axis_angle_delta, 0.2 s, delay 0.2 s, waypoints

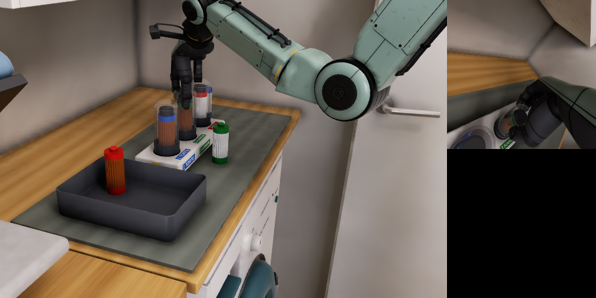R 706 -34 148, -1 0 -100, 82 -57 0, 47, tips 21 20 149, 31 85 150, 8 87 150, -14 50 69. Camera -35 692 474, 59 -70 -41, -75 -66 4

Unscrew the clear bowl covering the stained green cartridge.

position: 0.0 -0.2 0.0; rotation: 0.01 -0.01 1.00 32.3; gripper: 3.2; thumb: -0.1 4.3 -1.4; index: -0.2 -2.0 -0.6; middle: -0.1 -2.1 -0.7; ring: 0.0 0.1 -0.2
